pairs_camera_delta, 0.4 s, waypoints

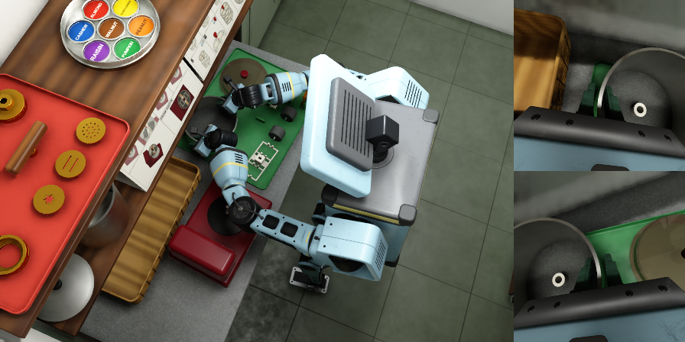R -139 -271 1953, -58 -1 81, 48 -81 33, 21. L -236 -109 1885, -60 0 80, 47 -81 35, 18. Base. Camera 1797, 3 -38 -93

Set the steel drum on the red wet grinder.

R: position x=+0 y=+0 z=+0 rotation rx=+0.0 ry=-0.1 rz=+0.1 grip=-21 | L: position x=+0 y=+0 z=+0 grip=-18 | base forward=+0 left=+0 turn_left=+0.0
